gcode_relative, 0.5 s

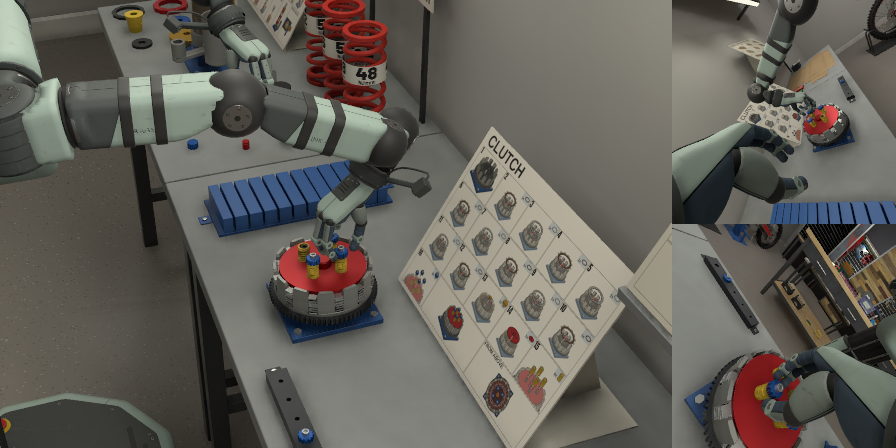R 519 -261 122, 0 1 -100, -99 -15 0, 25, tips 13 20 104, 20 58 105, 5 58 105, -8 34 55. L 458 31 253, -5 -26 -97, -51 84 -20, 29, tips 13 -18 105, 20 -60 105, 5 -60 106, -8 -34 55. Base. Camera 95 -1469 1054, 27 78 -57, 94 -33 -1

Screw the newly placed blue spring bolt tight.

T1 G91 G1 X-0.2 Y-0.6 Z-1.2 A-0.5 B0.2 C12.0 S17.0
T1 M100 (thumb) 0.2 -0.4 0.0
T1 M100 (index) -0.8 -1.9 0.3
T1 M100 (middle) -0.2 -1.8 0.3
T2 G91 G1 X0.0 Y-0.1 Z0.0 A0.0 B0.0 C0.0 S29.0
